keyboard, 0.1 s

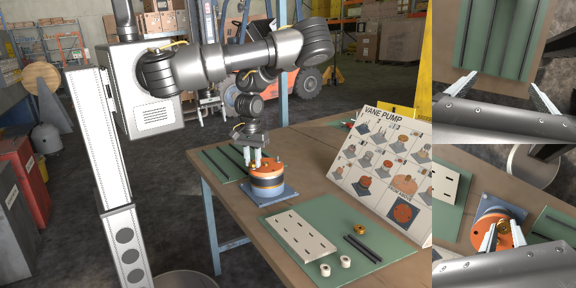R 82 451 932, 0 100 0, -85 0 53, 28. L -60 427 1392, 9 97 -23, -93 0 -37, 110. Base. Camera 575, -4 37 93, 99 11 0

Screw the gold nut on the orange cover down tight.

R> z12
